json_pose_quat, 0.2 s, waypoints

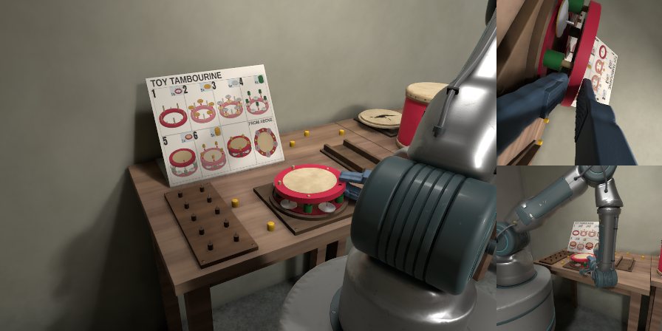R 397 -128 69, 65 76 -6, 3 5 100, 16. Camera -230 273 491, 85 -23 -48, -27 -96 -1
{"arm": {"position": [0.397, -0.128, 0.069], "rotation": [0.243, 0.250, 0.683, 0.642], "gripper": 0.016}}

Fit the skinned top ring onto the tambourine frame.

{"arm": {"position": [0.390, -0.137, 0.073], "rotation": [0.244, 0.249, 0.682, 0.643], "gripper": 0.015}}
